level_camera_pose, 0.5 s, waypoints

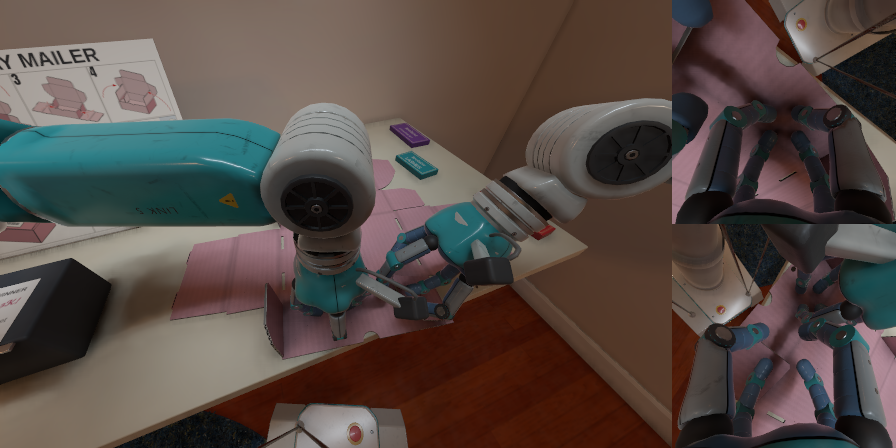R 74 262 141, -60 79 -12, -19 1 98, 41, tips 0 -27 123, 27 0 123, 0 27 123, -25 0 123. L -13 298 130, -1 100 0, 19 0 -98, 24, tips 0 19 123, 18 0 123, 0 -19 123, -19 0 123. Base. Head 2 46. Camera 312, -2 72 69, 100 3 0
R519566285440579488481501598041t500500500i500500500m500500500r500500500 L497574283499600500519500402024t500500500i500500500m500500500r500500500 B500500500 E500500

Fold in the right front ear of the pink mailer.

R520563285440579488481501598041t500499500i501500500m500501500r497500500 L497578283499600500519500402037t500506502i507500503m500495502r500500501
